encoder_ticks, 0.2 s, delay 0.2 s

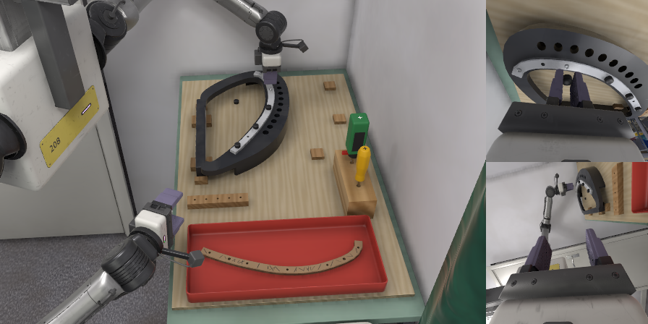R joints 15 44 -34 133 99 -43 43, 344 -69 244, 5 99 -14, -1 -14 -99, 60. L joints 45 92 -72 98 89 -64 28, 350 607 117, 0 -1 -100, 37 -93 1, 16. Torso joints 358. Base. Camera 738 -718 1084, -25 68 -69, 95 33 -2
2217,2549,1663,3560,3179,1562,2537,60,2565,3100,1234,3164,3056,1319,2368,16,358,0,0,2048

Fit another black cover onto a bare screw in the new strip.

2217,2549,1664,3560,3179,1562,2536,60,2560,3090,1231,3152,3049,1327,2368,0,358,0,0,2048
